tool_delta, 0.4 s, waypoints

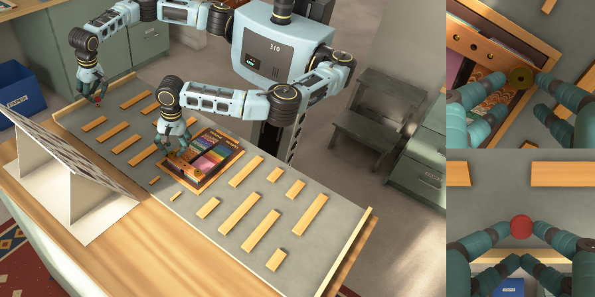R -414 784 1011, -7 100 5, -61 0 -79, 18, tips 18 -16 131, 19 18 131, -19 6 127, -19 -7 127. L -107 793 773, 0 100 0, -99 0 15, 27, tips 19 21 131, 19 -22 131, -19 -22 131, -19 22 131. Base. Camera 862, 5 71 70, 100 -6 0

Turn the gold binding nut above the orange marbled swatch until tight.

R500500500500500500485t500511496i500482493m500496498r500504498 L510516499500500382499t500500500i500500500m500500500r500499500 B500500500
